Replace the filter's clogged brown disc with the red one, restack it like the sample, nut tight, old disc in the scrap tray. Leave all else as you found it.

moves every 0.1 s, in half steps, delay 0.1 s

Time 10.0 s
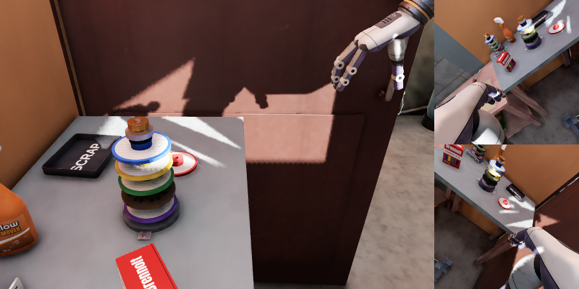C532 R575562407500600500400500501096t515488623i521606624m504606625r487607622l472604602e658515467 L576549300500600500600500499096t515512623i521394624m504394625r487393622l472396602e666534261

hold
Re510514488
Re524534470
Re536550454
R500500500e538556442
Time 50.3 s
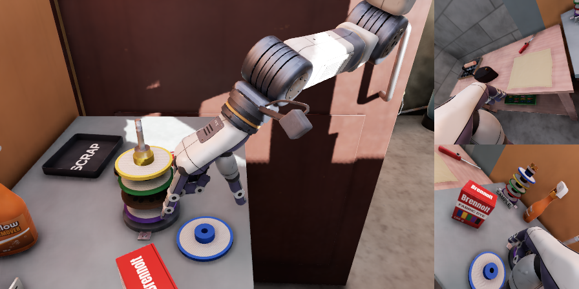C532 R494584343498600499404498472072t515488623i517606624m506544577r490540566l479539559e574538413 L563549245500600500584500554096t515512623i521394624m504394625r487393622l472396602e660535262

R500486500498504500500t500511501i499489501
R500464502494512498500t500514501i499488501m500500499
R500436502488520496500t500514501i500487501
R500414504484526496500i500487500
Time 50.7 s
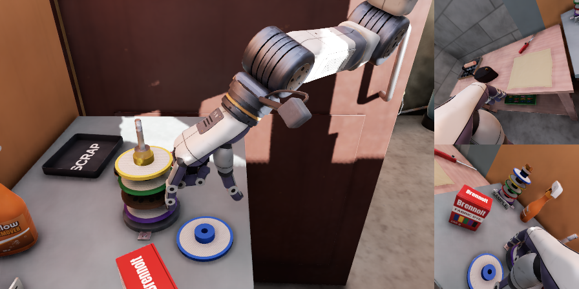C532 R494580343498600496403498478057t515497624i515594625m506543574r490540566l479539559e574538413 L563549245500600500584500554096t515512623i521394624m504394625r487393622l472396602e660535262

R496406506482530496500i500487500
R488408512480532496500t500502498i500488500
R478418518480532498500t500509499i500495500
R470432524480530500500t500511500i500495500e490502484
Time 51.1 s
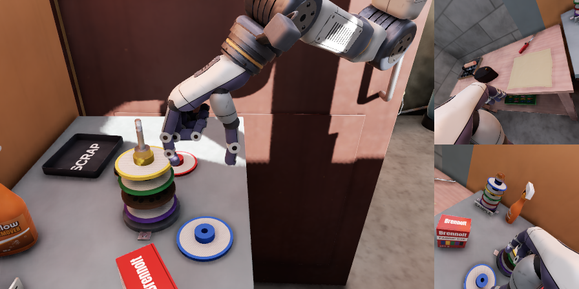C532 R493561344499599483400499499042t515505624i515580625m506544574r490540566l479539559e575539409 L564549245500600500584500554096t515512623i521394624m504394625r487393622l472396602e660535262

R460446530480530502500t500511500
R452458538480532502500t500509500i501487499m500500499r500500499
R444468544480532502500t500502500i500499500m499500500r500500501
R436480548482530504500t501507499i501493499m500500499r500500499
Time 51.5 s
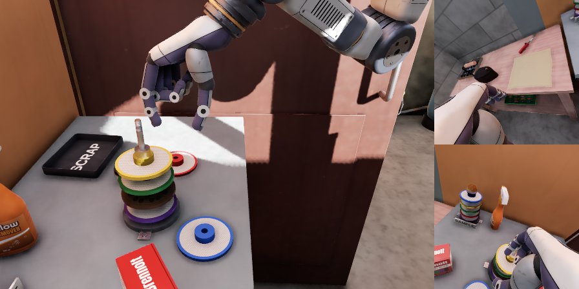C532 R484550350493595470402499521025t515517624i516572625m506543574r490540566l479539559e573540405 L563549245500600500584500554096t515512623i521394624m504394625r487393622l472396602e660535262

R436496546484526504500t500499500i499506500m500500501r500500501
R444518542488522504500t500499500
R460540528492516504500
R480562514
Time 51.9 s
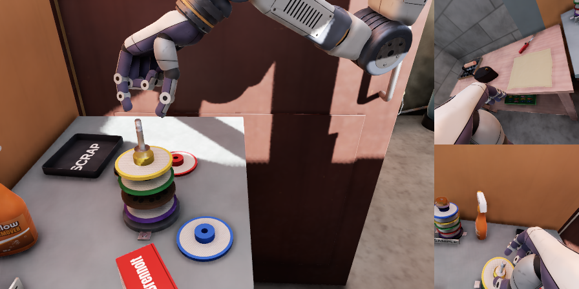C532 R472551359485591462407500537027t515518624i515575625m506543574r490540566l479539559e571539403 L563549245500600500584500554096t515512623i521394624m504394625r487393622l472396602e660535262

R494570504498504502500
R500562502e516500514
R502542500e506498522
R500520502
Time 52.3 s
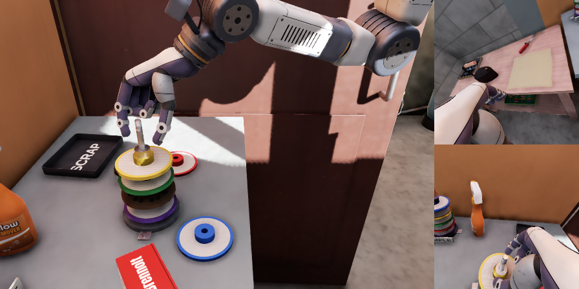C532 R470564360483591461408500540028t515517624i515576625m506543575r490540566l479539559e574540403 L564549245500600500584500554096t515512623i521394624m504394625r487393622l472396602e660535262

R500506500
hold
hold
hold
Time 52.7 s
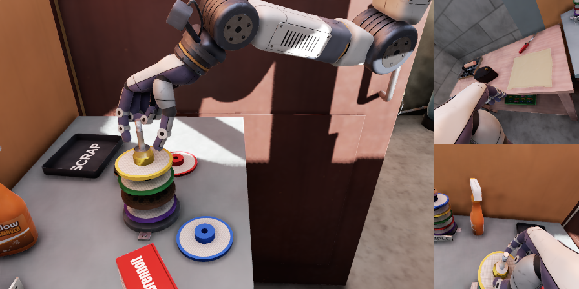C532 R470565360483590461408500540028t515517624i515576625m506543575r490540566l479539559e574540405 L563549245500600500584500554096t515512623i521394624m504394625r487393622l472396602e660535262

R500514500t500501500
R500528498t500507500i501494500m500500499r500500499
R502532498500498500500t500502500i500498500m500500499
R500524498t500509499i501492499
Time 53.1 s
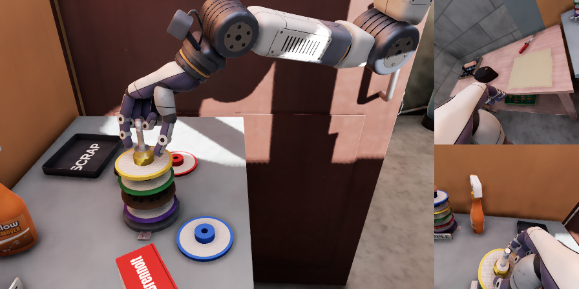C532 R470568359483591461408500540023t515520624i515574625m506543574r490540566l479539559e575540405 L563549245500600500584500554096t515512623i521394624m504394625r487393622l472396602e660535262

R500514500t500503500i500497500m500500501
R500506500500502500500t500503500i500497500m500500501
Rt500502501i500503501
R500500500t500503500
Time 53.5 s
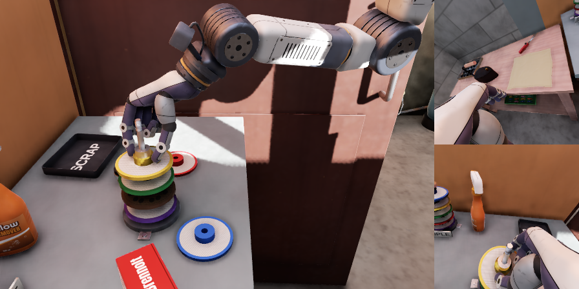C532 R470571359483591461408500540018t515524624i515571625m506543574r490540566l479539559e576540405 L563549245500600500584500554096t515512623i521394624m504394625r487393622l472396602e660535262

Rt501511498i501489498m500500499
Rt503528490i504470490m500500497r500500497l500500498
Rt505541480i507457480
R500494500t505539481i506461481m500500497r500500497l501500497
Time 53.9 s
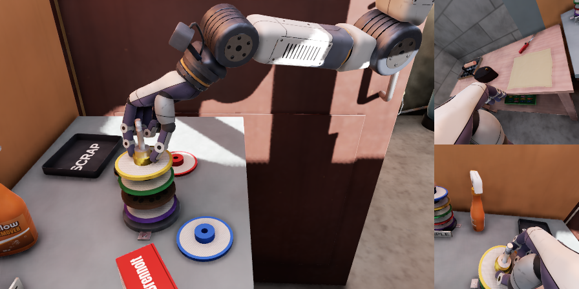C532 R470571359483591461408500540013t516528624i517569625m506543573r490540564l479539558e576540405 L563549245500600500584500554096t515512623i521394624m504394625r487393622l472396602e660535262

R500484500t504537483i505462483m500500497r500500497
R500464500t504533485i506465485m500500497r500500497l501501498
R500440500t503529488i505469488m500500497r500500497l501501498
R500422500t502525491i504473491m500500497r500500497l500500498
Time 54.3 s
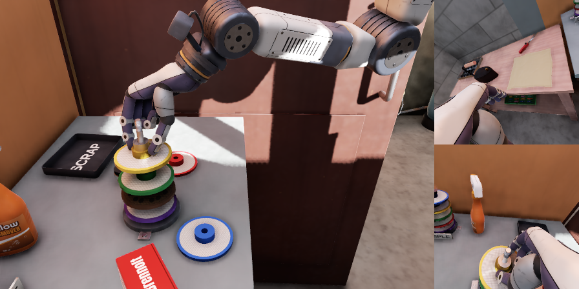C532 R470566359483590461408500540012t516529624i515569625m506543569r490540561l479540555e575540405 L563549245500600500584500554096t515512623i521394624m504394625r487393622l472396602e660535262

R500410500t501522493i504477493m500500497l500500498e468492506
R502412502t501519494i504479494m500500497r500501497l500500498
R506424504t500517495i503481495m500500497l500501498
R520448512500496498500t500516495i502483495
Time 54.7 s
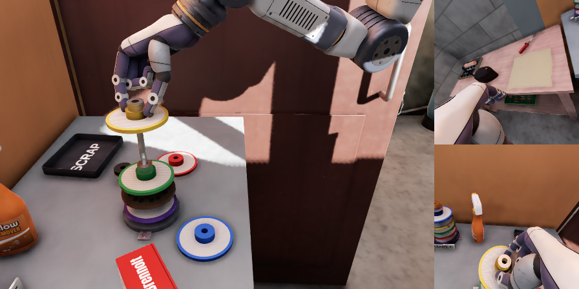C532 R471549360483591461408500540013t515528624i516569625m506543565r491540558l479540553e570539405 L563549245500600500584500554096t515512623i521394624m504394625r487393622l472396602e660535262

R540470522t501516495m500501498r499501499l500501499
R562492538500494500500t502518494i503482495l500501499
R582506549500490500500t502520493i503480494r499501499
R586524553500488500500t502522492i504478493r500502499
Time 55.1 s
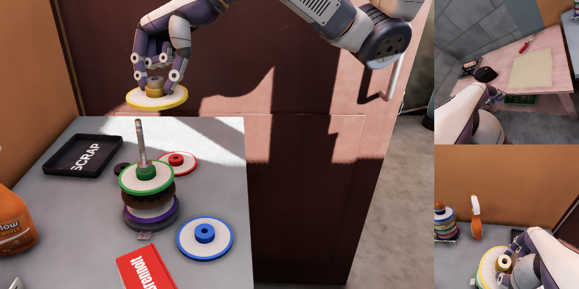C532 R480544365484591461407500537014t515528624i515569625m506544563r490541557l478541551e574539410 L563549245500600500584500554096t515512623i521394624m504394625r487393622l472396602e660535262

R578550549500486500500t503524492i504475492m500501500
R560578536500486500500t502525491i504474491
R536598522500488500500t503526491i504473491e572480539
R516610510500490500500i504474491
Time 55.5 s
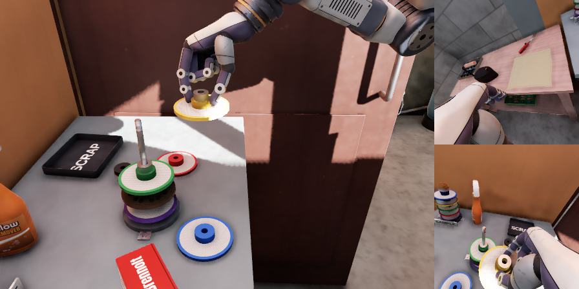C532 R494556374488591460404500528014t515528624i515569625m506545563r490543556l478541551e594536421 L564549245500600500584500554096t515512623i521394624m504394625r487393622l472396602e660535262

R504614504500490500500t502524492i504475492
R502614502500490500500i501477492
R500612500500490500500t503523492
R500604500500490500500t503522493i503478493
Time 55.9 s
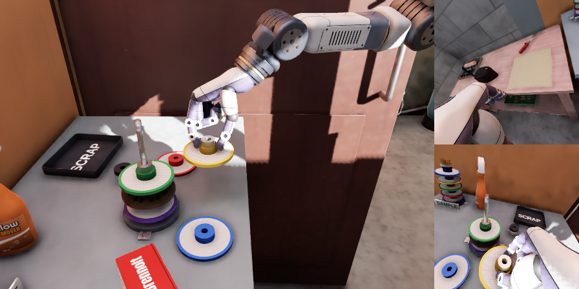C532 R496579375491591459402500521014t514528624i515568625m506545563r490543556l478541551e600534424 L563549245500600500584500554096t515512623i521394624m504394625r487393622l472396602e660535262

R498590500500492500500t503521494i504479494
R500568502t502520494i503480494
R500544500t502519494i503481494
R500522498t501510498i501490498
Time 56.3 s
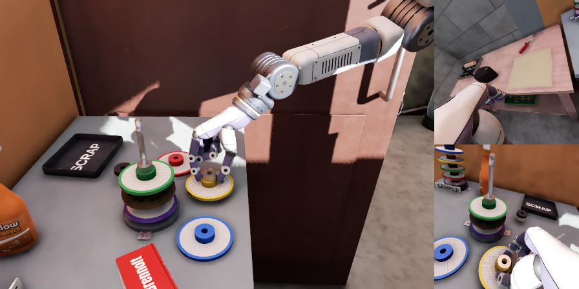C532 R495595375493591458401500516014t515528624i515569625m506545563r490543556l478541551e598534424 L563549245500600500584500554096t515512623i521394624m504394625r487393622l472396602e660535262

Rt500501500i501500500
R500500500500498500500t500498500i500502500
Rt500496500i500504500
Rt501490500i500507500m500499503r500499502l500499501
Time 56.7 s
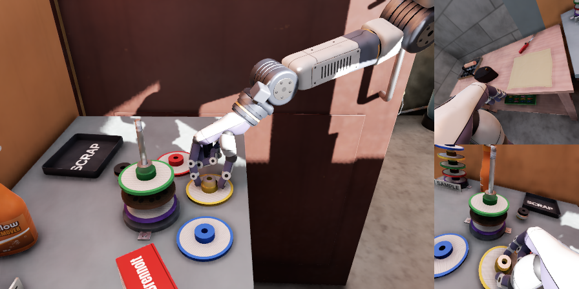C532 R495598375493591458401500516018t515525624i515571625m506545563r490543556l478541551e597535423 L564549245500600500584500554096t515512623i521394624m504394625r487393622l472396602e660535262

Ri500507500m500499506r500497503l501497503
Rt500494500i500503500r500499505l500498505
R500496500m500500506r500499503l500499503
R500476500m500500505r500501505l500500502
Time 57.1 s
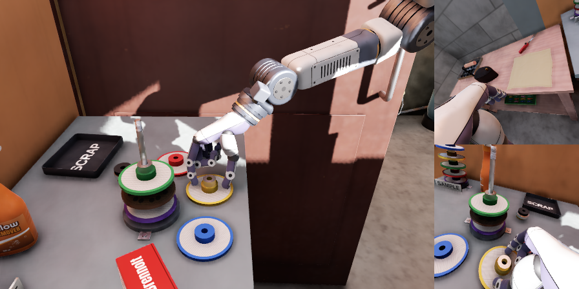C532 R495597375494591458401500516029t515517624i515577625m506544568r490541560l478539555e597535424 L563549245500600500584500554096t515512623i521394624m504394625r487393622l472396602e660535262

R500450502m500499505r500499505l500501503
R500424500500506500500t500501500r500499505
R496408500500514500500
R476410496500520500500l501500501
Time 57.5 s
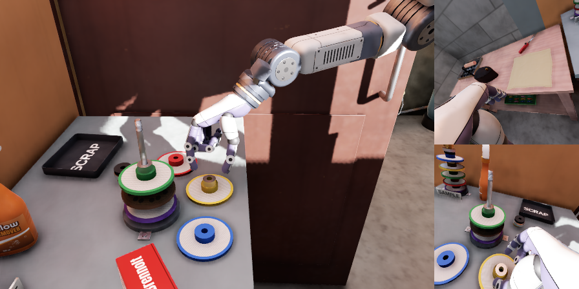C532 R495588375493591458401500517028t515517624i515576625m506543574r490540565l478540557e598534425 L563549245500600500584500554096t515512623i521394624m504394625r487393622l472396602e660535262

R454420494500524500500e470520460
R430446489500524500500l501500501
R418472487500520500500l500499501e426518459
R422492473500514500500e422510469
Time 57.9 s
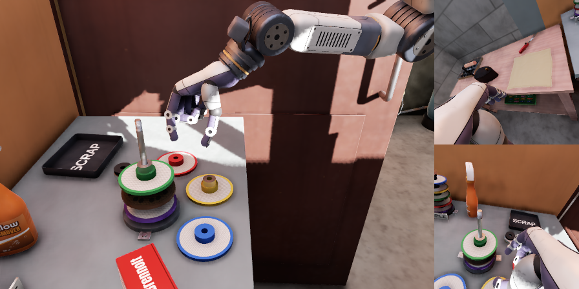C532 R485572373486590460406500534027t515517624i515576625m506543574r490540566l479540559e594538417 L564549245500600500584500554096t515512623i521394624m504394625r487393622l472396602e660535262

R434500459500510500500e428506469
R452502448500506500500e444508458
R468504444t500501500i500499500e460508456
R480516452t500506499i500494499m500500499r500500499e472502474
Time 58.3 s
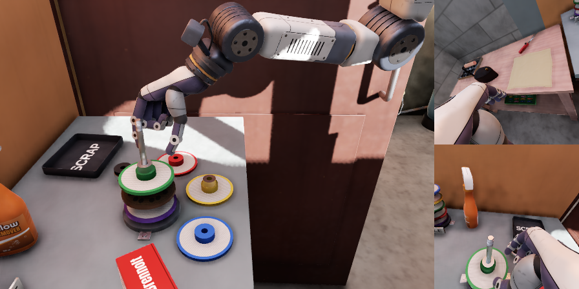C532 R472572365483591461408500539027t515517624i515576625m506543574r490540566l478539559e580539410 L563549245500600500584500554096t515512623i521394624m504394625r487393622l472396602e660535262

R488530470t500501500i500499500m500501500r499500500e484500488
R494534488t500508499i500493499m500500499r500500499l501500499e494500496
R498528498500498500500t500503500i500497500m500500501r500500501l501500500
R502516500500500500500i500496500
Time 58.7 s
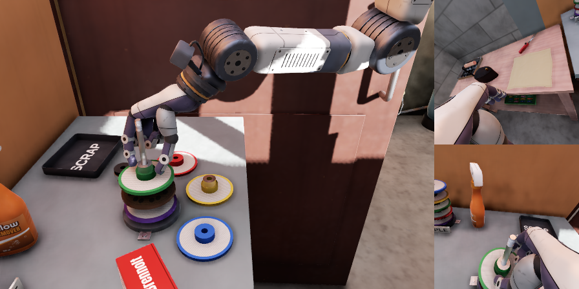C532 R470577359483591461408500539020t515522624i515571625m506544573r490540565l479539559e576540406 L563549245500600500584500554096t515512623i521394624m504394625r487393622l472396602e660535262

R502506500t500502501i500500501l500500501
Rt500502501i500502501
Rt500503500i500502500
Rt501507498i501491498r500500499
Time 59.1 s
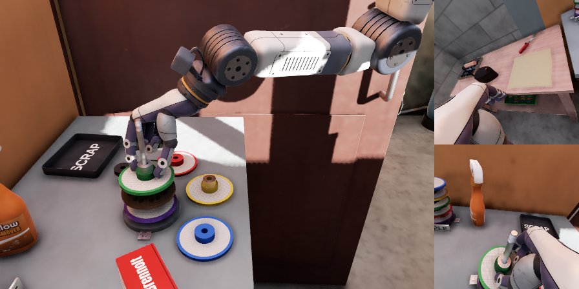C532 R470579359483591461408500540017t515525625i515572626m506543574r490540566l479539560e576540406 L564549245500600500584500554096t515512623i521394624m504394625r487393622l472396602e660535262

Rt502523493i503475493m500500497r500500497l500500498
Rt504535486i506463485l501500497
R500494498t504539482i506461482m500500497r500500497
R500482498t504537483i506463483m500500497r500500497l501501497
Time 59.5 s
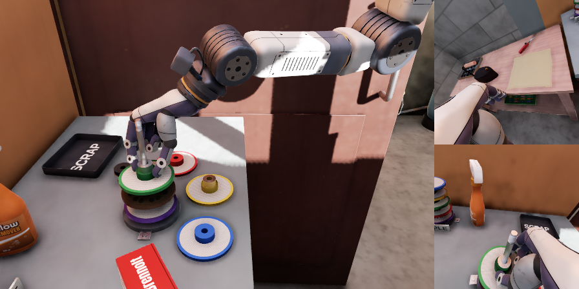C532 R470579360483591461408500540013t516528624i515568625m507543572r490540564l479539558e576540406 L563549245500600500584500554096t515512623i521394624m504394625r487393622l472396602e660535262

R500462500t503534486i506466486m500500497r500500497
R500438500t503530488i505469488m500500497r500500497l500500498
R500418500t503526490i503473490m500500497r500500497l500500498
R500404500t503522492i504476492m500500497l500500498
